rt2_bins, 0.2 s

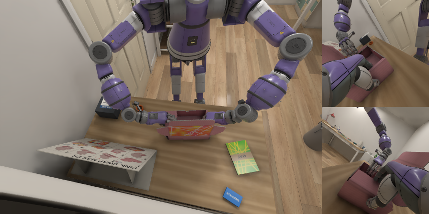R 442 -154 74, 2 47 -88, 5 88 47, 57, tips 15 11 124, 21 82 125, 4 83 125, -12 84 122. L 436 58 29, -4 -13 -99, 24 96 -14, 3, tips 16 -45 122, 21 -65 125, 5 -62 125, -13 -59 122. Base. Camera 813 -128 828, -53 -8 -84, 1 99 -10

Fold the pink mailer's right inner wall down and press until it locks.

0 128 131 125 116 129 128 98 128 126 128 128 128 128 128 128 128 128 128 128 128 128 128 128 128 128 255 128 128 128 128 128 128 128 128 128 128 128 128 128 128 128
